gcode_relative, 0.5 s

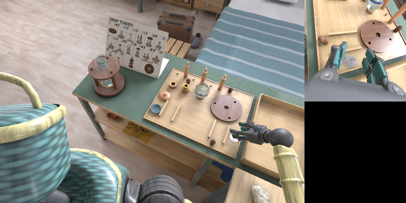R 461 -623 92, 51 39 -77, 60 -80 0, 54. Camera 1 -215 1065, 54 3 -84, 3 -100 -2

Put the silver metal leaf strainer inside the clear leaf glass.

G91 G1 X0.4 Y0.2 Z-1.4 A0.0 B0.0 C0.0 S13.8
